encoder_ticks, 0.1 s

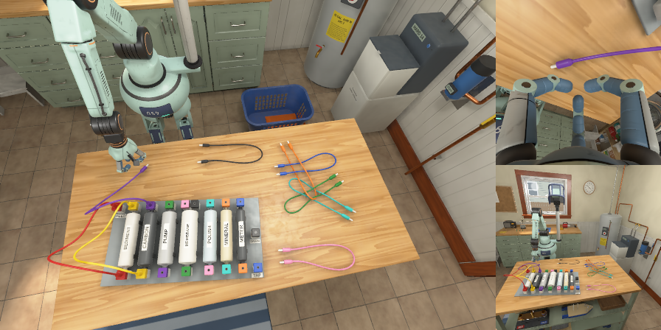R joints 9 23 126 -12 22 86, 389 -88 67, 6 -10 -99, 9 -99 11, 20, tips 0 -18 132, 16 9 133, -16 9 133. Torso joints 304. Base. Camera 884 261 937, -42 12 -90, 18 98 4
2153,2308,3482,1915,2295,3028,20,0,-18,132,16,9,133,-16,9,133,304,0,0,2048

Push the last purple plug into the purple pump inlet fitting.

2173,2304,3501,1954,2265,3123,20,0,-19,132,16,10,132,-16,9,133,304,0,0,2048
